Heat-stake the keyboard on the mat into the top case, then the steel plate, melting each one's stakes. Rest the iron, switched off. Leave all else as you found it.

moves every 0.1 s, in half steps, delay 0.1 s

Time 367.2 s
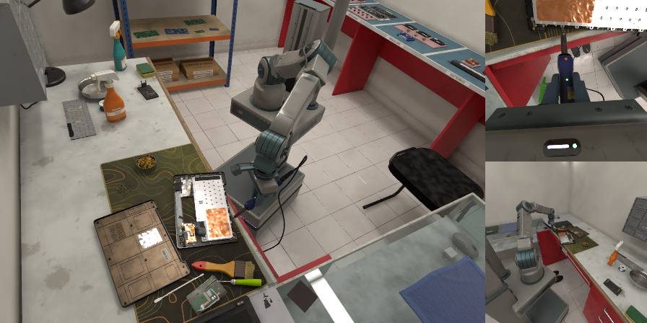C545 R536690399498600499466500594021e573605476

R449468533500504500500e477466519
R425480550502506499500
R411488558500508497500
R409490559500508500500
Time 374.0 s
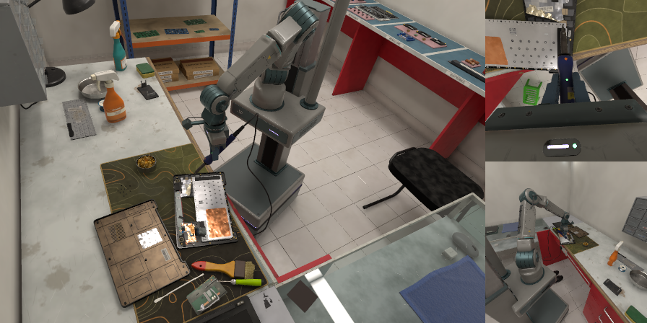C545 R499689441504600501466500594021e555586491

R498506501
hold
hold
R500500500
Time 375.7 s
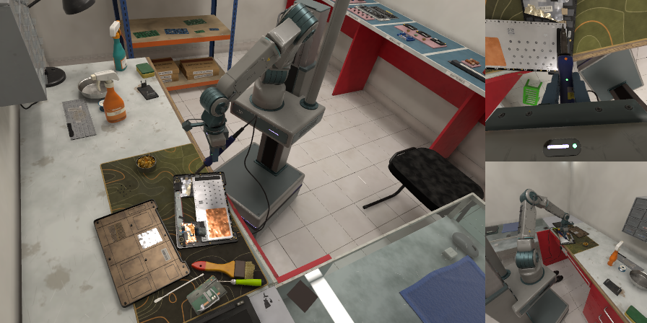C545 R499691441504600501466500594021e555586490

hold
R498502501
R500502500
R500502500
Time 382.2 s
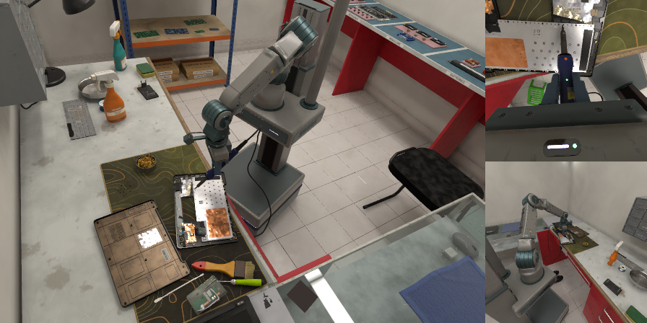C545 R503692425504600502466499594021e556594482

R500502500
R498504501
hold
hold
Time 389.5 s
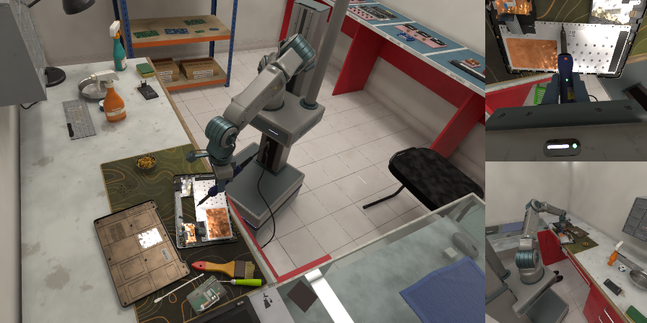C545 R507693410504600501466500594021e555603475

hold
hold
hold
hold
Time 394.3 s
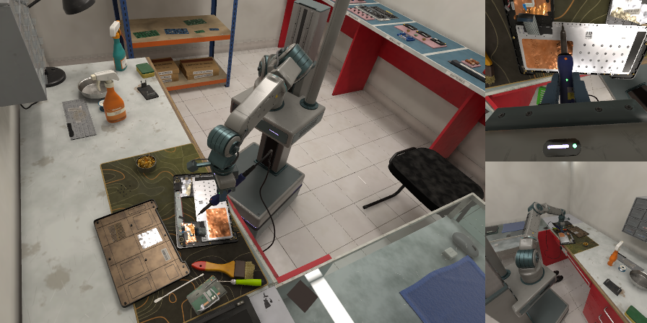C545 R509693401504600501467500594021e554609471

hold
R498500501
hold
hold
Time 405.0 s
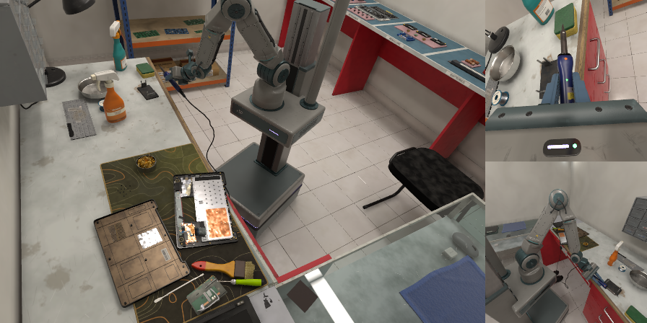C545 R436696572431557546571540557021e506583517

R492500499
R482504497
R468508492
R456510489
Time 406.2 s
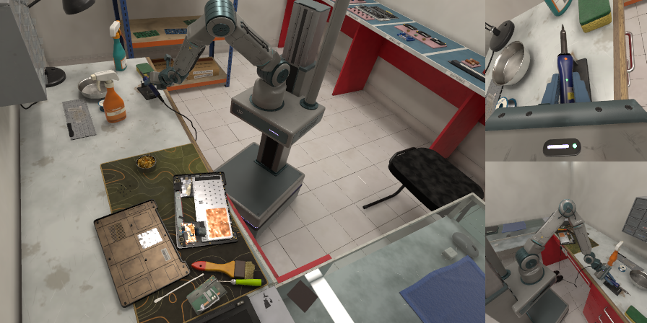C545 R411703567431557545571540558021e493597511

R497520500e486516498
R500518500e489514499
R500514500e492510499
R500508500e494508499
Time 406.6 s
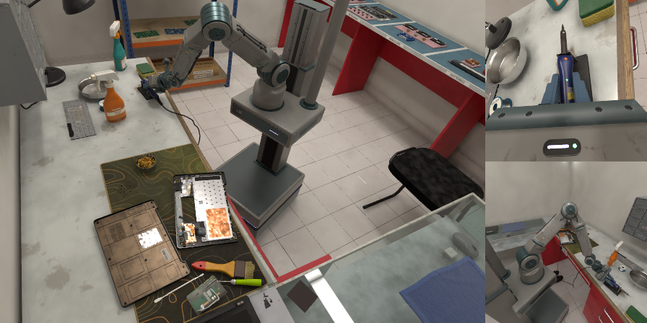C545 R411707567431557545571540558021e491600510

Re497504500
hold
hold
hold
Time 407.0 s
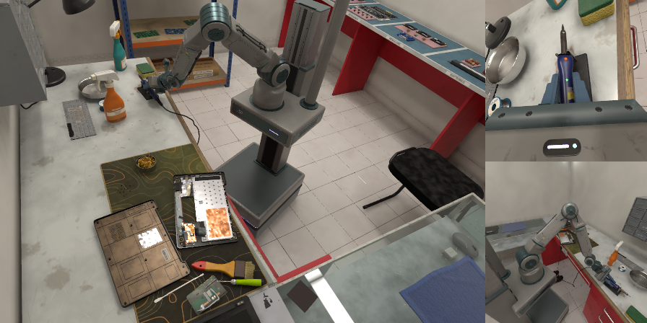C545 R411708567431557545571540558021e490600510

R500502500500500500510
R500502500500500500504
hold
hold
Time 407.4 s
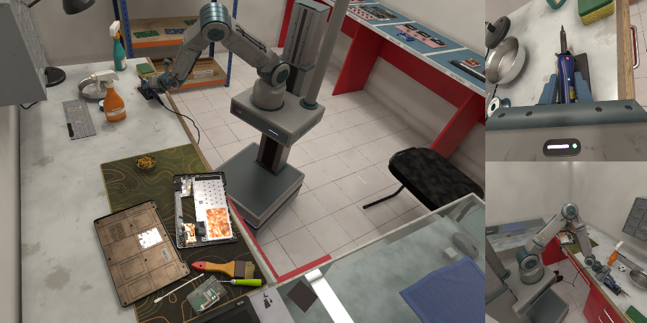C545 R411708567431557545571540558025e490600510

R500500500501500502513
hold
hold
hold
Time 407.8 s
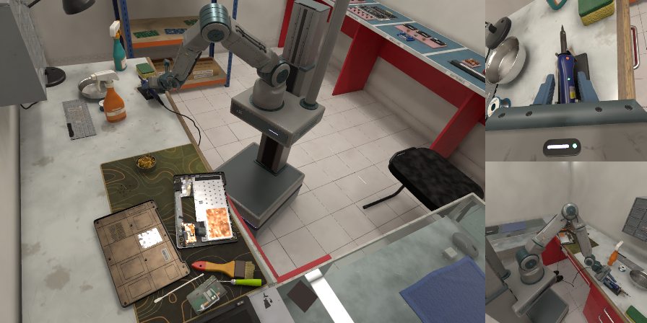C545 R411708567431556545571541558038e490601510

hold
R503494500
R507488499
R516476500
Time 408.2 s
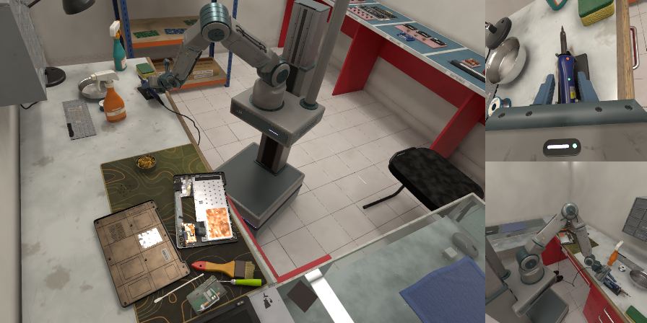C545 R411707567431556545571541558038e490600510

R524462501
R528454500
R529452498e545460502
R522462498499500498500e537470501
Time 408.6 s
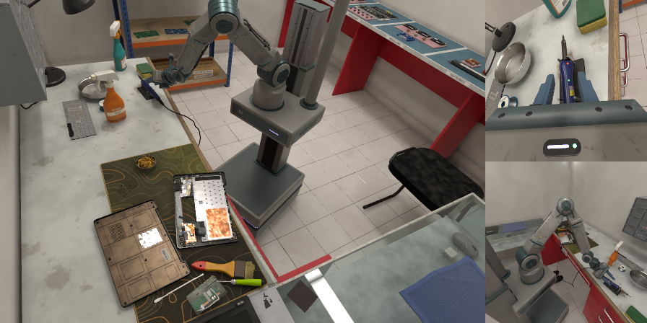C545 R416699567431556545571541558038e497593511

R516476500
R507488502500500500500
hold
hold
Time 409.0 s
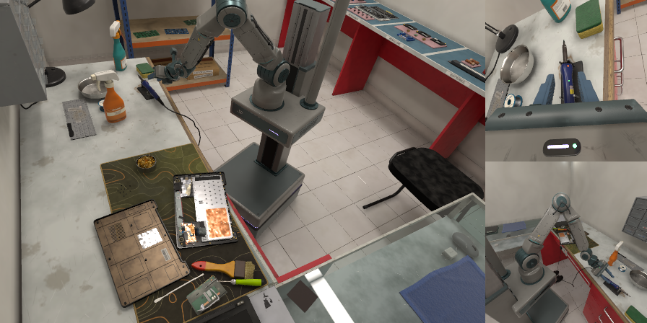C545 R419694567431557545571541558038e503588512

hold
hold
R504494489505496493497
R507490477510492487490
R512484454518488478500
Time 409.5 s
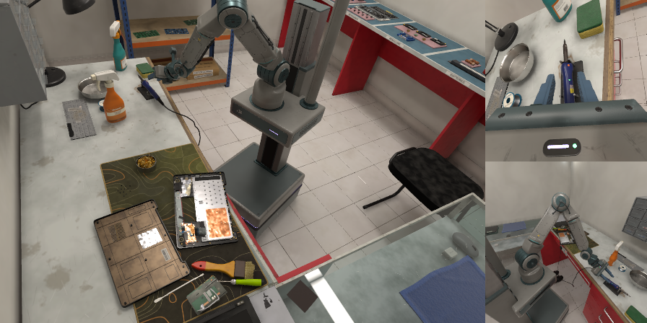C545 R420693564432558545571535561028e505588509

R519480437525482470493
R525476419525476470500
R529478415522474473495
R534486409515474478500
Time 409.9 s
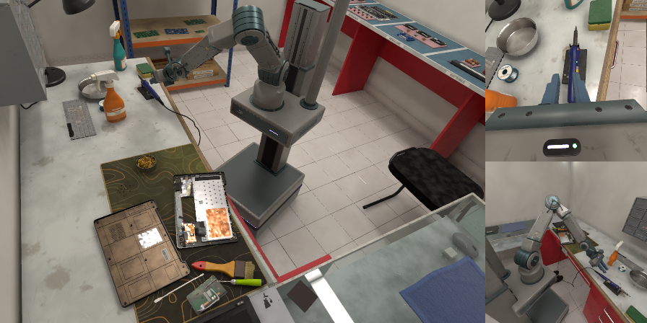C545 R424688550437564545565511575016e517593493

R540494399509472480495
R543498394502468483500
R548502390497466487500
R551506388496468488500
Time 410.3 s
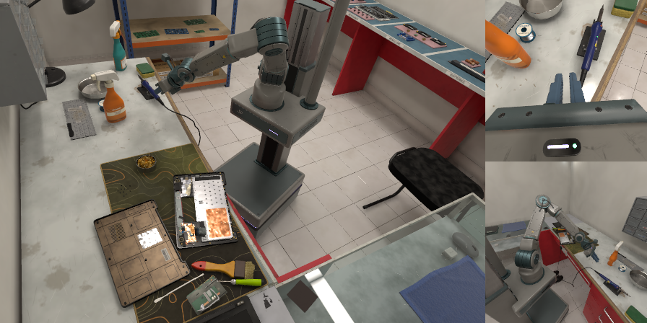C545 R433687528438570535548499588011e535595484

R554508385497468490496
R558508390495468491500
R565508399495468491495
R572512407497468492500
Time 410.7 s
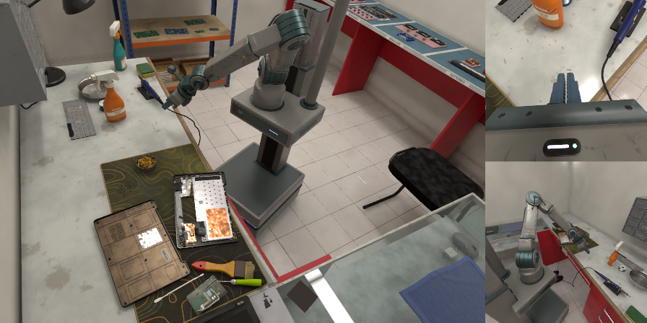C545 R447688501437576515522499598000e553588488

R578516412498468497500
R586518421496470498500
R592520429497472500500
R598522434498472501500
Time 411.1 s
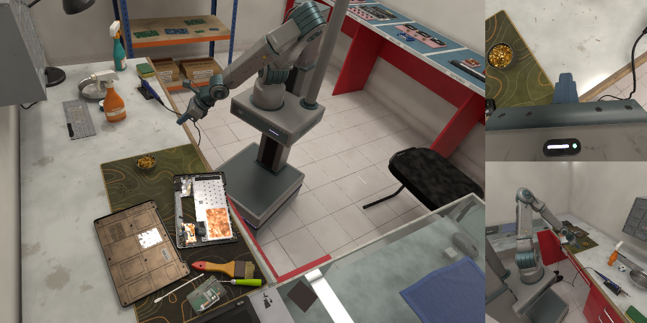C545 R463692485436577501502500600000e561585492

R604524438500472503500
R608526442500474503500e567506516
R606528444500474503500e568512512
R601530447500474503500e562514510
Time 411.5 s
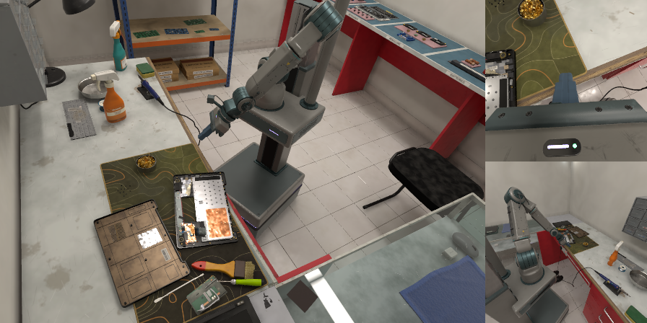C545 R489698470436575486479500598000e579585497

R593532454500476503500e553516506
R580538459500480503500e539520497
R566546468498482501500e523524484
R551556477498486501500e508528471
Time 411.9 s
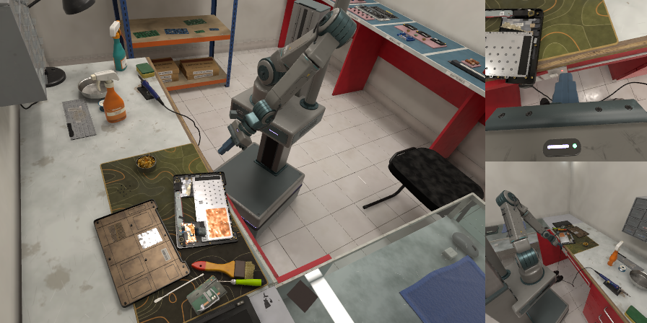C545 R505705462437574477465500594000e587588498

R539562484498488504500e499534460
R528566490498490504500e494544451
R522570495498492501500e493552447
R517570496498494501500e494558448
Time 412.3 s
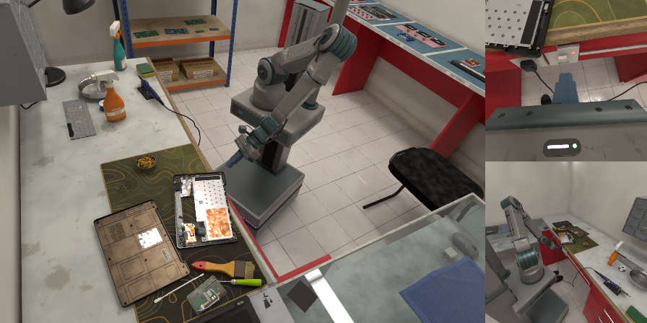C545 R514721459437572470457500590000e589599486

R516566498497496502500e502560455
R512548498498496501500
R507530499500496500500
R503514500
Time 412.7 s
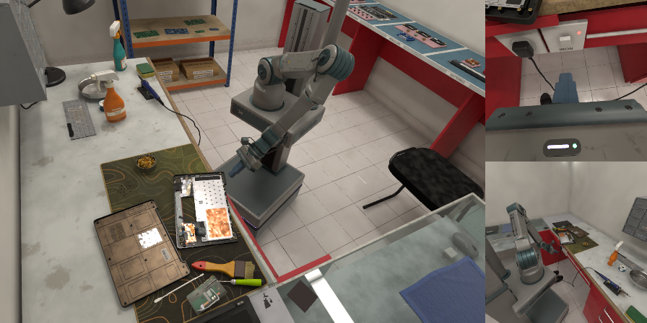C545 R516732459437571468454500589000e589609479

hold
hold
hold
hold
R495500497
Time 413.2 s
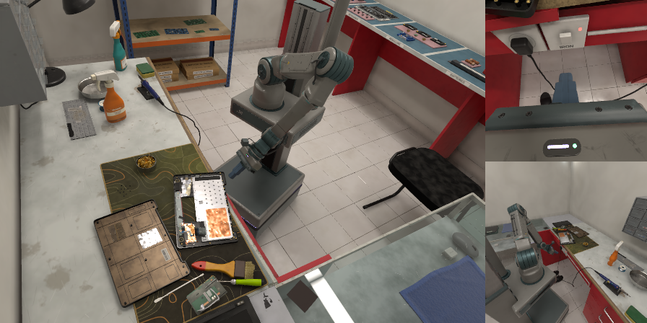C545 R517733459438571467454500589000e589610479

R488500494
R477502490
R469504487
R462506484
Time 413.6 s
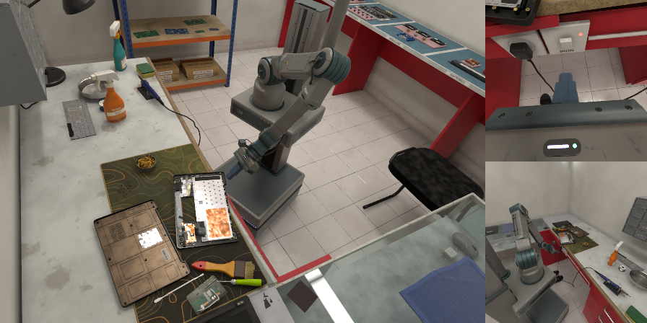C545 R512734457438571468454500589000e584610476

R461504483498500501500
R461504483e476512483
R463504483e479510486
R470502485e476506489
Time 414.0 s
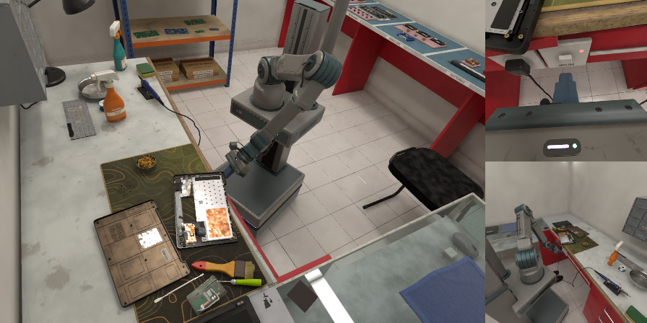C545 R505734454437571467454500589000e579612473

R476502489e478502492
R481500489e483502495
R484500492e486502496
R487500493e489502496
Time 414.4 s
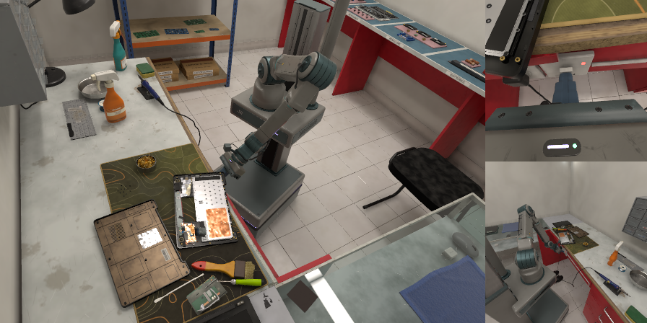C545 R500735451438571467454500589000e574613472

R487502493e489502496
Re493504498
hold
hold
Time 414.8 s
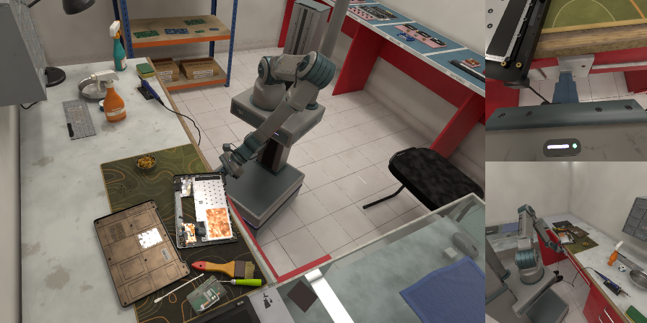C545 R500734451437571467454500589000e574612472

hold
R500504500
R509502505500500500512
R531498516
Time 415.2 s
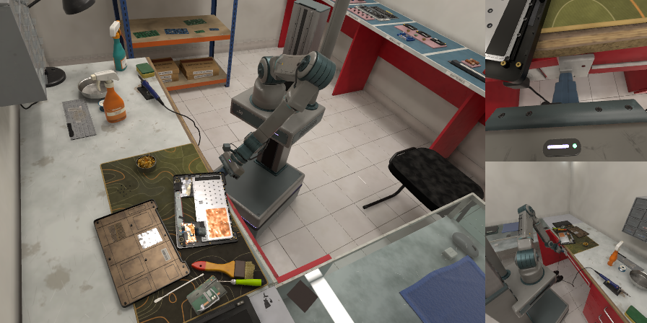C545 R500735451437571467454500589000e574613472

R552490527500500500520
R565484533
R565482533500500500507e566482534
R550484527
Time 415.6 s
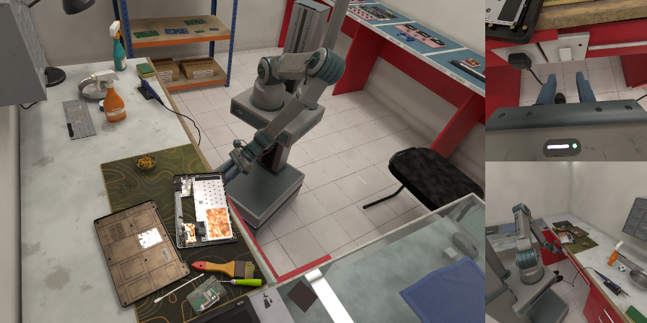C545 R513732458437571467454500589040e585609477

R531490516
R513496507
hold
hold
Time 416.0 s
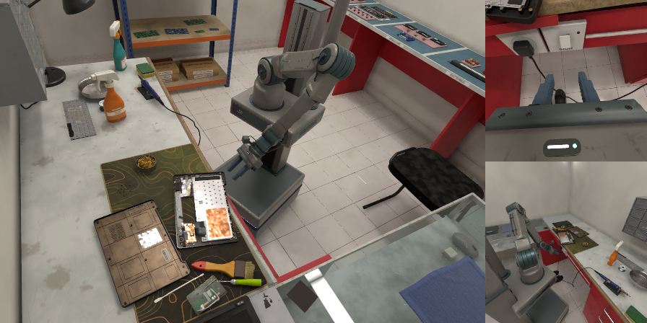C545 R517730460437571467454500589040e589608480

hold
R496488501502500499503
R491472502502502499510
R485446504502504496500
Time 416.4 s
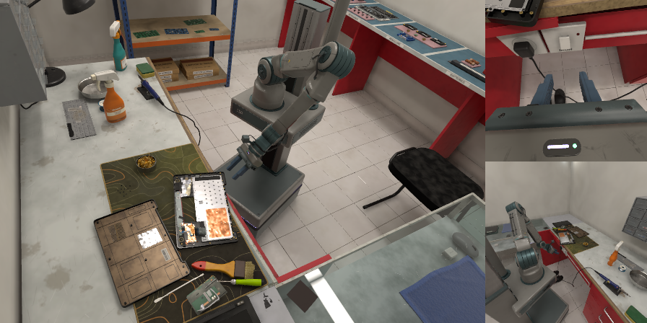C545 R516727460438571468454500589050e589604482

R480426503502502493507e478424556
R471418502504502492500e477422564
R466420502504504492507
R451432496504504492500
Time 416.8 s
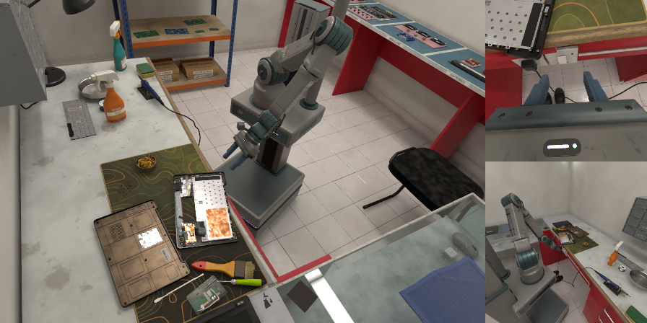C545 R511713460440575471456500590064e585592492

R433446490505502491506
R412462483505502491500e416468510
R398472481505502491506e401478497
R389480479505502491500e399490491
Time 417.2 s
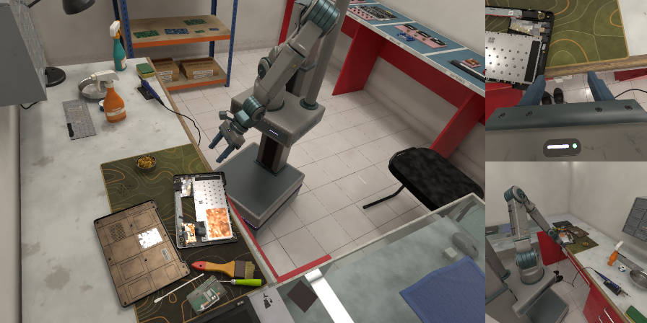C545 R495702458446580475458500591076e572582499

R386484476503502490507
R386486476503502490500
R386484476504500489506
R388484475504500489500
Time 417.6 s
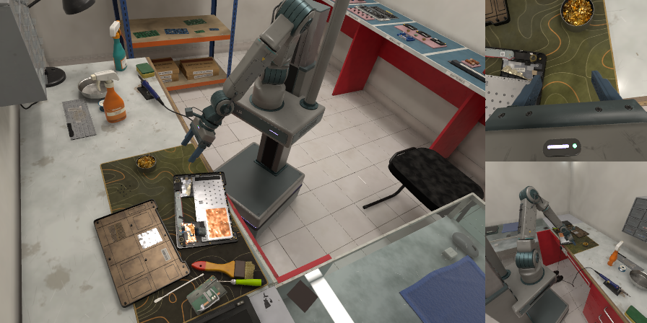C545 R471699453452585478459500591089e552582496

R386486479505502491505
R390486478505502491500e432538472
R399486479504502492500e431536478
R423490487502500493500e448530483
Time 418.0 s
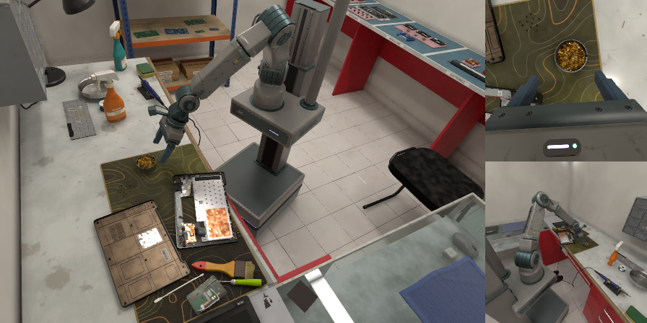C545 R444696447459590483460500592094e533591488

R454494491
R478496495
R493498498500500500503
hold
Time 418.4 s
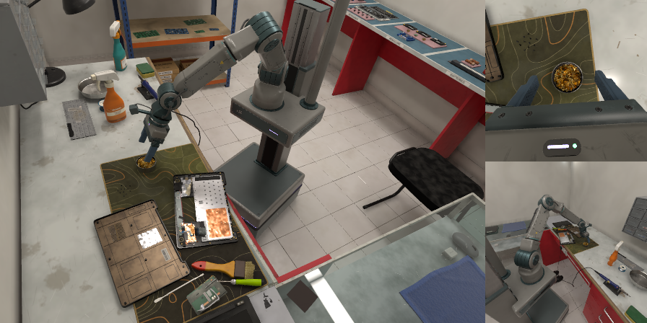C545 R437695446461591483460500592097e529594486

hold
hold
hold
R500508500
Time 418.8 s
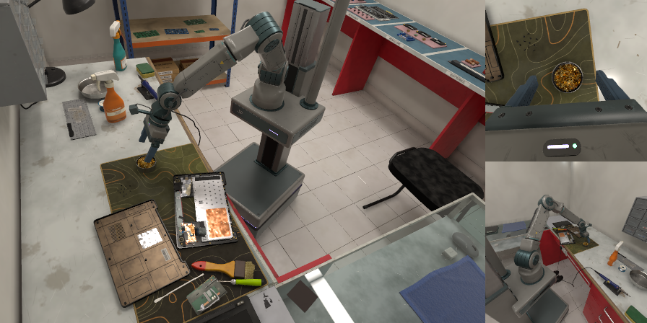C545 R437695446461591483460500592097e529594486

R500522500500502500494
R497538500
R496550498
R497550500
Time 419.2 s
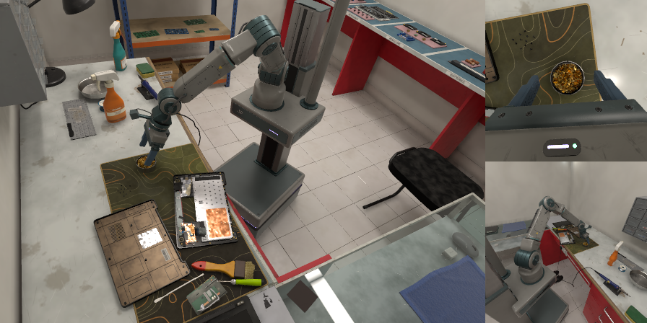C545 R437702446461591484461500592091e526598484

R498544501
R498536501
R500532500500500500497
R500522500
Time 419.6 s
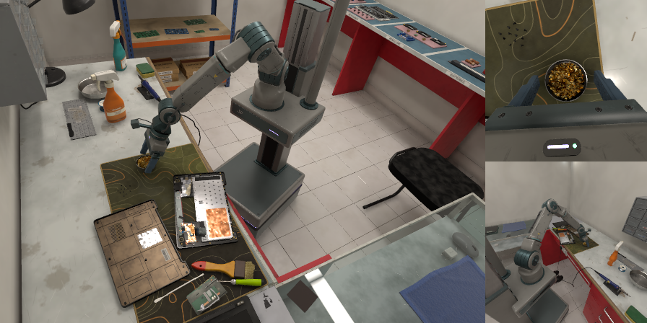C545 R437711446461591484461500592088e523601482

R500512500
R500506500
hold
hold
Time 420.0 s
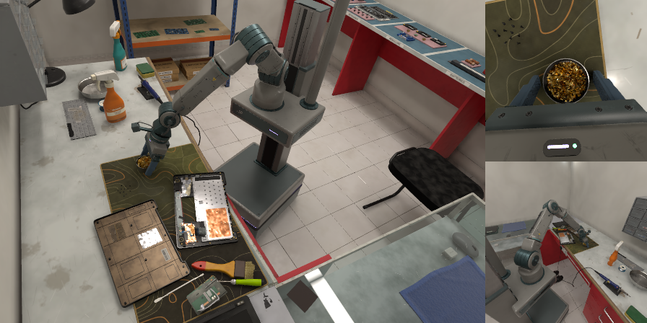C545 R437713446461591484461500592088e522602482

hold
R502500499
hold
hold
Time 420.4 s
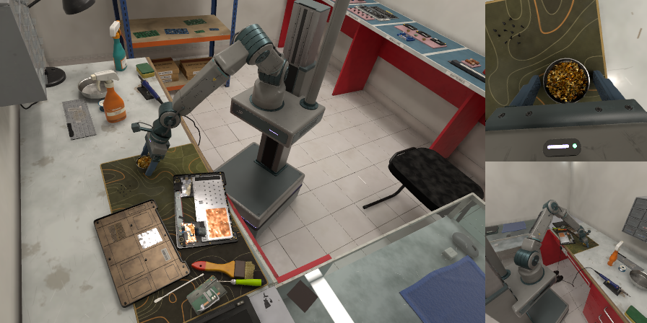C545 R437713446461591484461500592088e522602482

hold
R500500500500500500496
hold
hold
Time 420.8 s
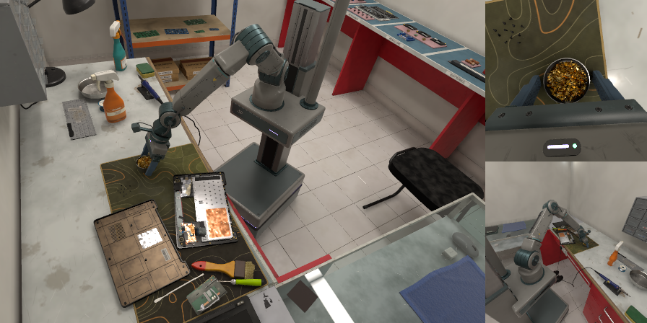C545 R437713446461591484461500592084e523602482

R500498500500500500496
hold
R500500500498500501496
hold
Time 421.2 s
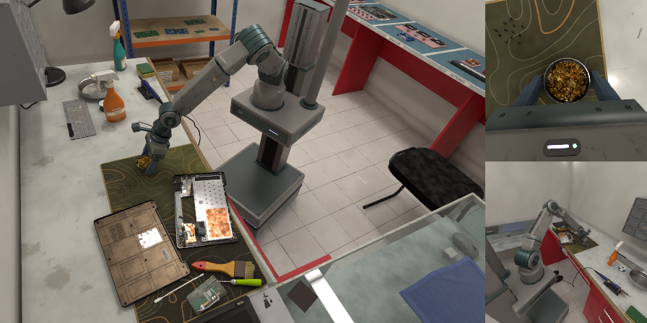C545 R437713446461590483461500592076e523602482

R498500501500500500496
R498500501
R500500500500500500496
hold
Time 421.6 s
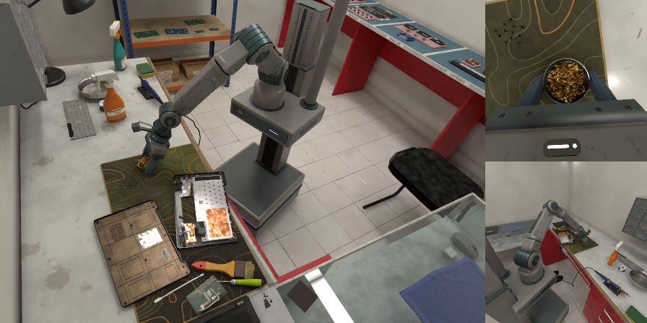C545 R437713446461590483461500592070e522602482

R502500499500500500496
hold
hold
hold
